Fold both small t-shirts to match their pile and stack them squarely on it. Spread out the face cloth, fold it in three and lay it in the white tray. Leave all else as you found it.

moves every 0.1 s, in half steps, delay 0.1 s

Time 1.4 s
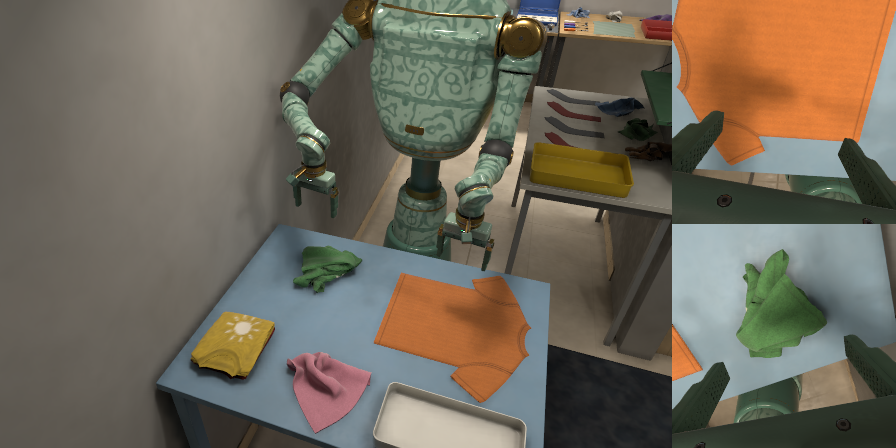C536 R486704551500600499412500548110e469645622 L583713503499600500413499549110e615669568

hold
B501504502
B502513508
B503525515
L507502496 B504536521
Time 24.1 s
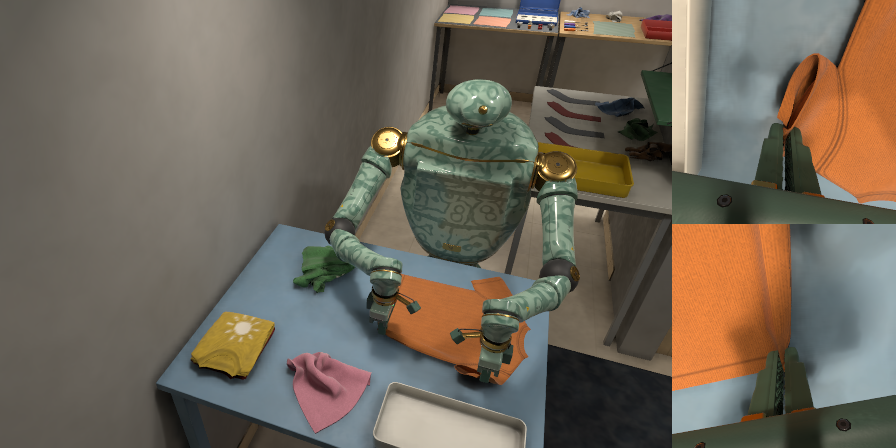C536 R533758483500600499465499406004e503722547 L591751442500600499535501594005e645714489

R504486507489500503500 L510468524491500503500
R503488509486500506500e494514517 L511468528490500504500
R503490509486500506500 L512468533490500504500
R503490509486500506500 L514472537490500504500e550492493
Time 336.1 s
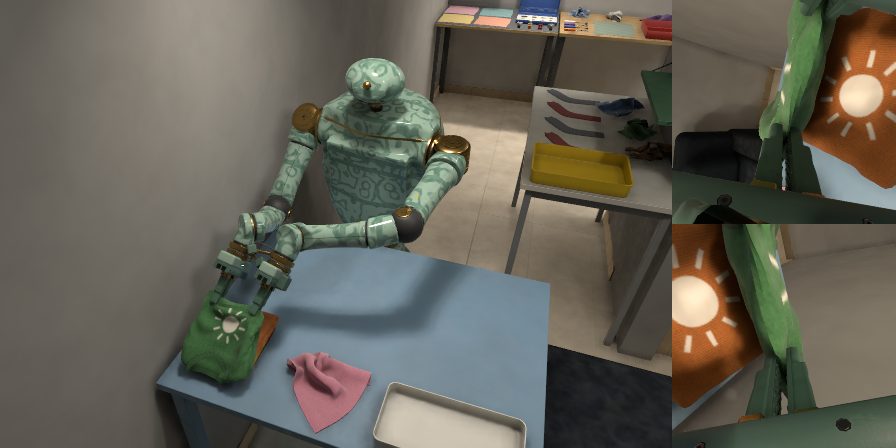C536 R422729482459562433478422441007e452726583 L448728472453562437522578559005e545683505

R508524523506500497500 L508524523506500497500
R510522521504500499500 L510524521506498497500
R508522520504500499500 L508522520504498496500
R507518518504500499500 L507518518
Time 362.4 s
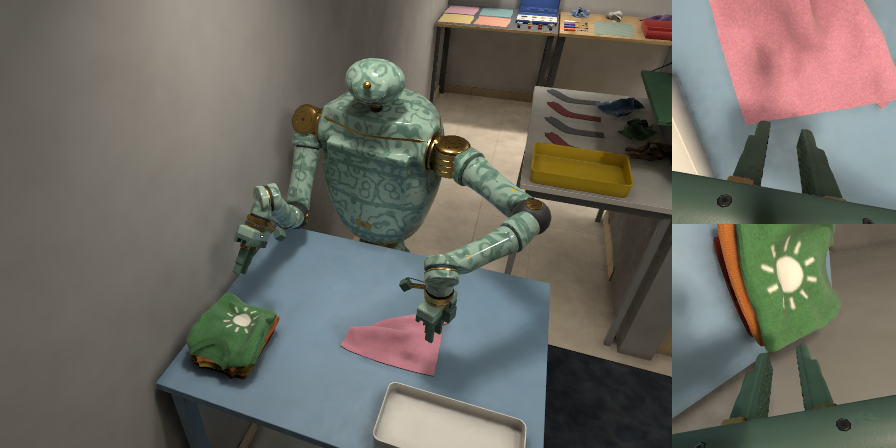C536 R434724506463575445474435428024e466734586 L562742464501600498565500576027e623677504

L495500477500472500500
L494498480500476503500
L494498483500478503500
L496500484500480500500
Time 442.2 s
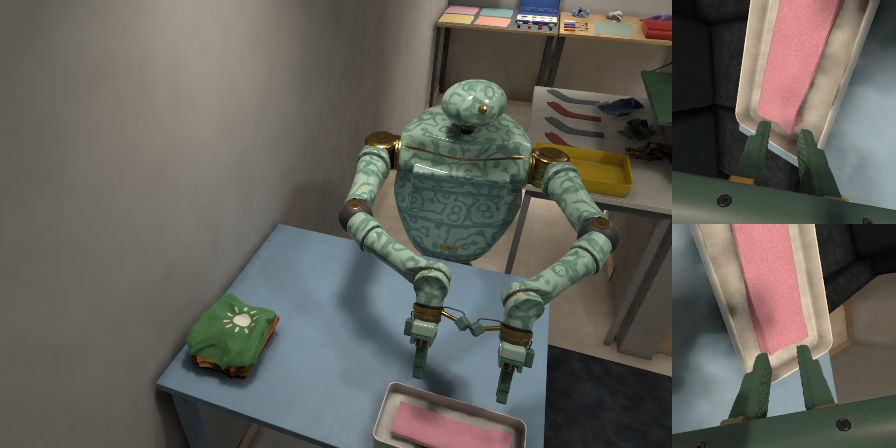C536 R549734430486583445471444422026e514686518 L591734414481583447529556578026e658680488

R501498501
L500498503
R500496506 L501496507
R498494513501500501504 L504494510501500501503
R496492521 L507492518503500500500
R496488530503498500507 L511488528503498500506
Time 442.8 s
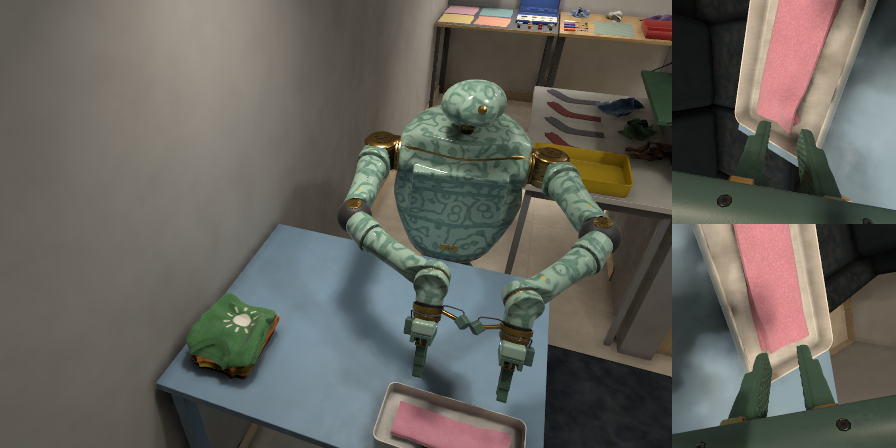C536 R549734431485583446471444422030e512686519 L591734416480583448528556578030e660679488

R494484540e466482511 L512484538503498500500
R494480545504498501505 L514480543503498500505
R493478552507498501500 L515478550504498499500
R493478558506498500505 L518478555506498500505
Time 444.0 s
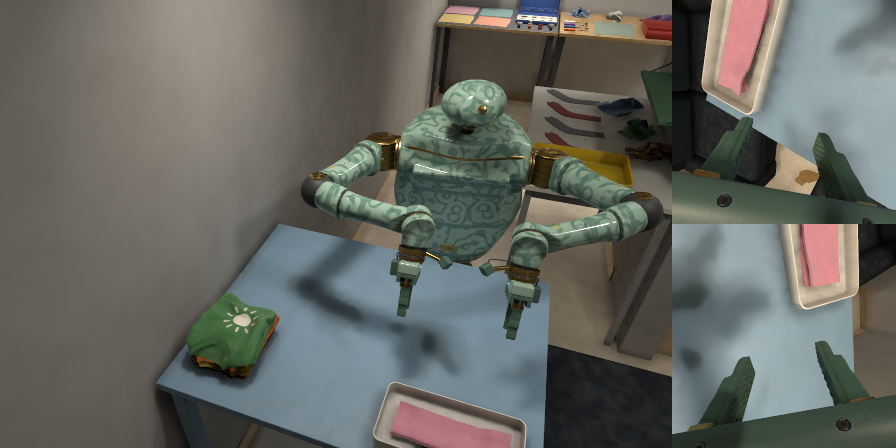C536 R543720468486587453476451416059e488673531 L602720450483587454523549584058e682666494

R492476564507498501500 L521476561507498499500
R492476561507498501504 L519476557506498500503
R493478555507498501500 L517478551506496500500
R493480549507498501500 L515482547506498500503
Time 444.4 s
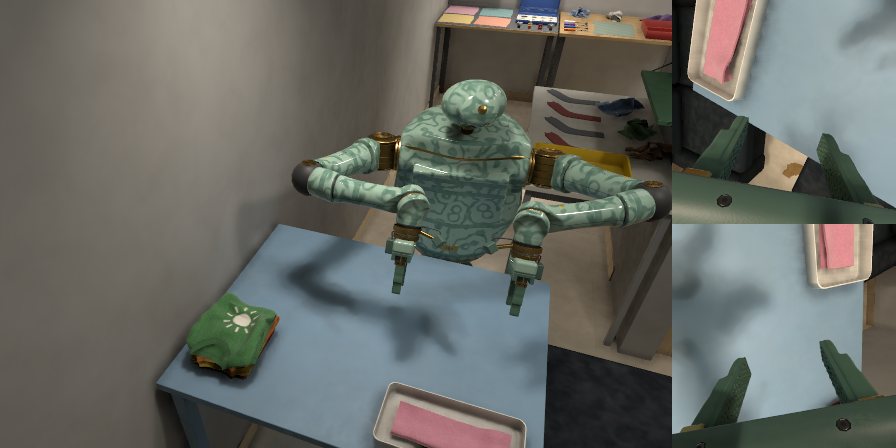C536 R540715482486589457478455414067e483667537 L607714464484589457521545586066e687661498

R494484540 L511484540504498499500
R496486532504500501503 L511486531504498499500
R496490524 L507492521
R497494514 L504494513
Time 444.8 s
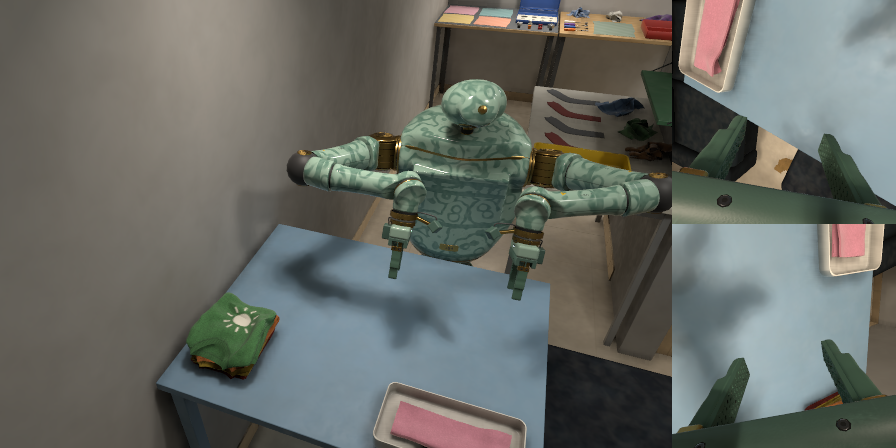C536 R538711491485590460480457412070e480662541 L609711472485590460520543588069e690657500

R499498507 L501496507
hold
hold
hold
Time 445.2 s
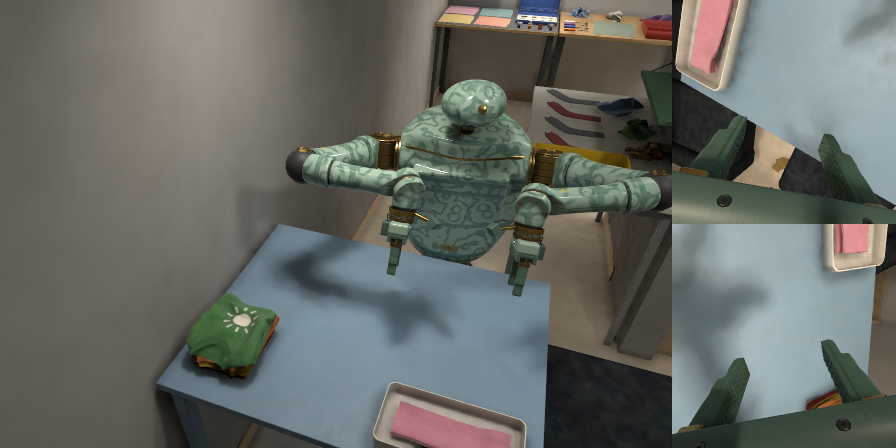C536 R538710493485591460480458412070e479661542 L610710474485591460520542588069e691656501

hold
hold
hold
hold
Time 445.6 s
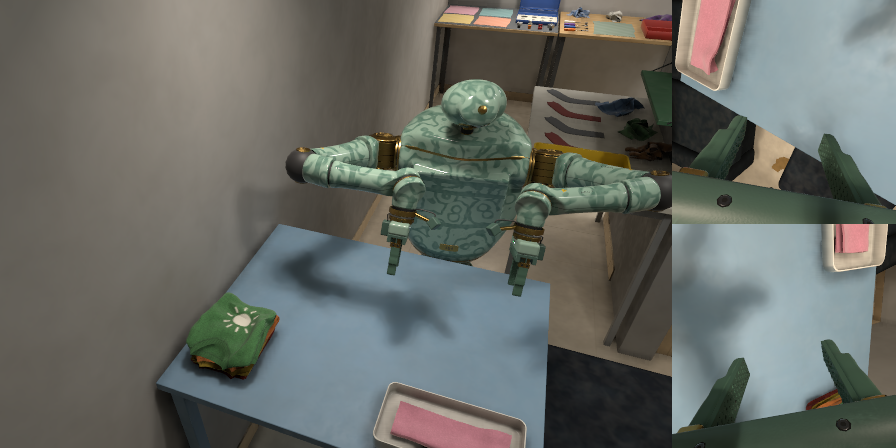C536 R538710493485591460480458412070e479661542 L610710474485591460520542589069e691656501

hold
hold
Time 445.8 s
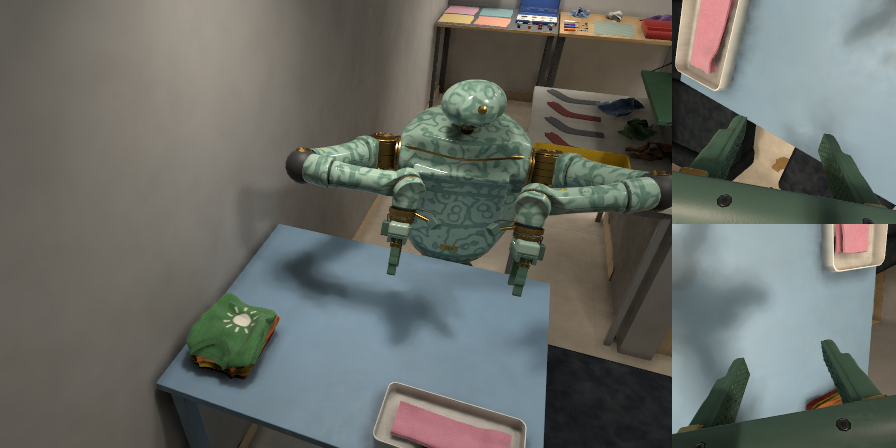C536 R538710493485591460480458412070e479661542 L610710474485591460520542589069e691656501

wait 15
R501498501
done
